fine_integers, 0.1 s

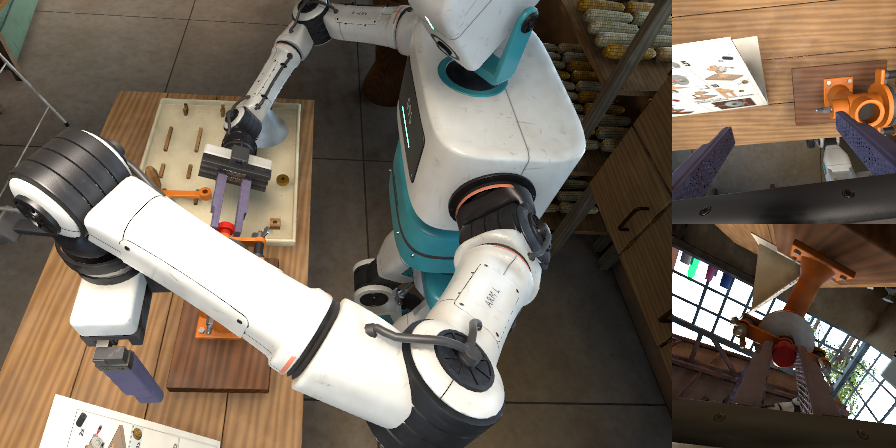R 444 90 159, 2 100 0, -95 2 -31, 28. L 470 350 311, 0 0 -100, 4 -100 0, 128. Base. Camera 305 577 835, -6 -59 -80, -100 2 6
44371,9025,15909,-13306,9823,9640,2825,47026,35039,31059,-31384,-624,50,12800,0,0,0

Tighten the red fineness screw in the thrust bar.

44379,9003,15914,-11281,13107,12962,34,47030,35041,31060,-31384,-624,48,12800,0,0,0
